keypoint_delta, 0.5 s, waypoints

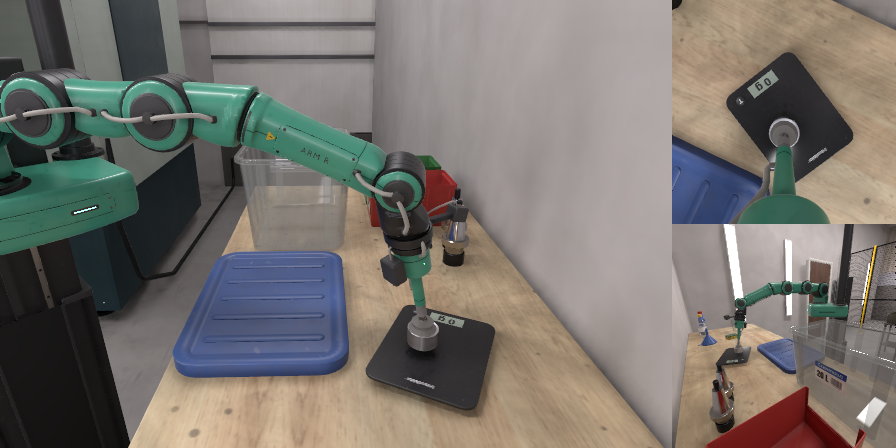R 144 438 591, 22 97 13, 52 0 -86, 0. Camera 489, 0 39 92, 100 0 0

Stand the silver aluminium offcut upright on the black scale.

R497515501505499499505498499
